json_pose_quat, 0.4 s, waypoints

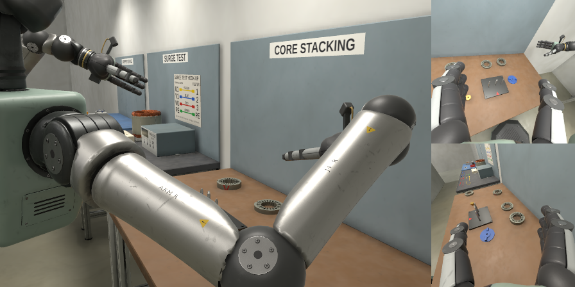R 527 -444 301, 61 72 -33, 75 -66 -4, 126, tips 0 -75 145, 23 74 147, 0 74 147, -23 74 147. L 454 120 457, 58 -69 -44, -69 -70 18, 126, tips 0 76 145, 23 -74 147, 0 -74 147, -23 -74 147. Base. Camera -223 -772 499, 74 64 -21, 65 -76 -1
{"right": {"position": [0.527, -0.444, 0.301], "rotation": [0.254, -0.747, -0.327, -0.521], "gripper": 0.126, "thumb": [0.000, -0.075, 0.145], "index": [0.023, 0.074, 0.147], "middle": [0.000, 0.074, 0.147], "ring": [-0.023, 0.074, 0.147]}, "left": {"position": [0.454, 0.120, 0.457], "rotation": [0.270, 0.800, -0.280, 0.457], "gripper": 0.126, "thumb": [0.000, 0.076, 0.145], "index": [0.023, -0.074, 0.147], "middle": [0.000, -0.074, 0.147], "ring": [-0.023, -0.074, 0.147]}, "base": [0.000, 0.000, 0.000]}

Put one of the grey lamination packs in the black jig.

{"right": {"position": [0.526, -0.443, 0.301]}, "left": {"position": [0.454, 0.121, 0.458]}, "base": [0.004, -0.001, -0.023]}
